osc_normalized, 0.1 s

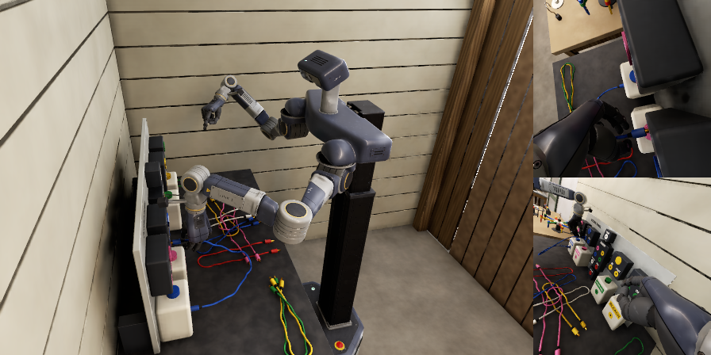R 407 -428 332, 12 32 -94, 76 58 30, 0, tips 33 78 94, 29 110 121, 6 41 64, -10 38 59, -22 37 54. L 576 226 233, 31 -54 -78, 27 -74 62, 15, tips 15 -32 125, 23 -62 125, 7 -62 125, -10 -40 66, -22 -39 59. Base. Camera 567 1184 1014, -22 -83 -51, -97 24 2

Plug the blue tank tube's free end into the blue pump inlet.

[0.000, 0.000, 0.000, 0.000, 0.000, 0.000, 1.00, 0.000, 0.000, 0.000, 0.000, 0.000, 0.000, 0.000, 0.000, 0.000, 0.000, 0.000, 0.000, 0.000, 0.000, 0.000, 0.004, -0.004, -0.001, 0.003, 0.005, -0.001, 0.67, 0.000, 0.000, 0.000, 0.000, 0.000, 0.000, 0.000, 0.000, 0.000, 0.000, 0.000, 0.000, 0.000, 0.000, 0.000, 0.000, 0.000, 0.000]
